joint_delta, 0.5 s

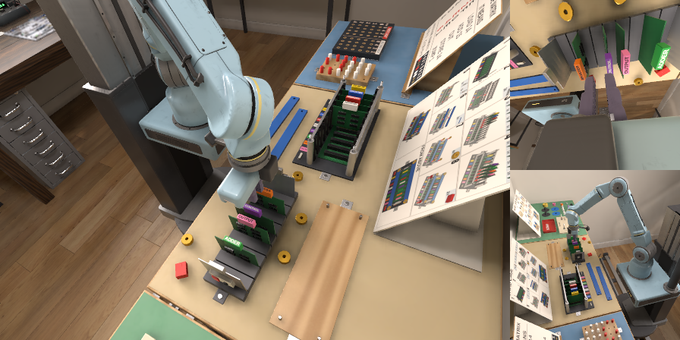R joints 56 28 26 107 -29 58 -39, 441 -281 135, 0 3 -100, -1 -100 -3, 14. Torso joints 460. Base. Camera 629 -546 567, -37 53 -76, 88 46 -11

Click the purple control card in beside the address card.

R509521491496497481493500
